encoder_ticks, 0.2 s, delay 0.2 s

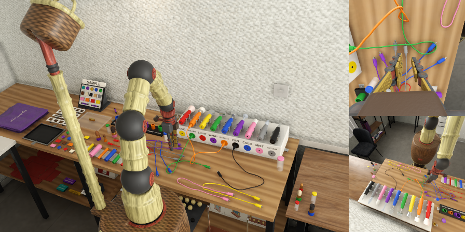R joints -16 13 38 95 0 35 103, 530 142 108, -1 0 -100, -100 -5 1, 22. Torso joints 246. Base. Camera -702 -671 1319, 70 44 -57, 46 -88 -11
1868,2197,2477,3125,2049,2446,3221,22,246,0,0,2048

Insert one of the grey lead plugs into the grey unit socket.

1868,2266,2510,3093,2045,2370,3208,22,246,0,0,2048
